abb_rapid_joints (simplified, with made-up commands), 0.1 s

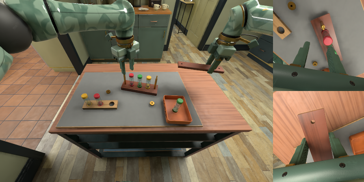R joints 123 34 -115 58 -102 104 -94, 654 -321 938, 0 0 -100, -99 15 0, 45. L joints 123 15 -108 71 142 -100 130, 606 81 939, 1 -1 -100, 73 -68 1, 40. Torso joints 203. Camera 207 6 1233, 66 5 -74, 8 -100 0
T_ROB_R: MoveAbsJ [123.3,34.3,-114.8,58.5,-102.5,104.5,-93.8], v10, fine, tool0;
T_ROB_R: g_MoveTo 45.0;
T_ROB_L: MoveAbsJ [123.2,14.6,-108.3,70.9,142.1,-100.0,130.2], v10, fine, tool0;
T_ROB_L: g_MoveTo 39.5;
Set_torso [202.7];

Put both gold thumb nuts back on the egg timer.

T_ROB_R: g_MoveTo 40.1;
T_ROB_L: MoveAbsJ [124.2,23.5,-108.8,79.6,140.5,-100.2,128.3], v400, fine, tool0;
